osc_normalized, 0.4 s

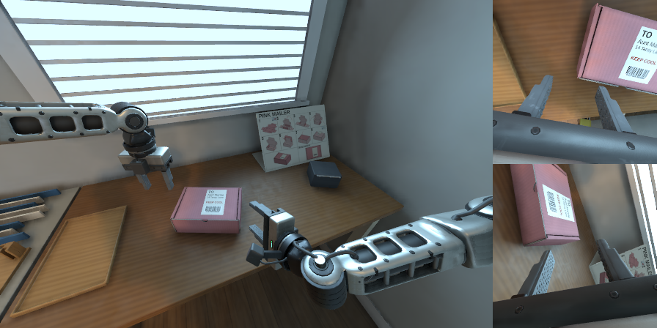R 397 0 170, 77 53 -35, 41 2 91, 60. L 470 291 201, 0 0 -100, 4 -100 0, 60. Base. Camera 127 5 546, 80 5 -59, 6 -100 0

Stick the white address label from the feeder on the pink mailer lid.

done
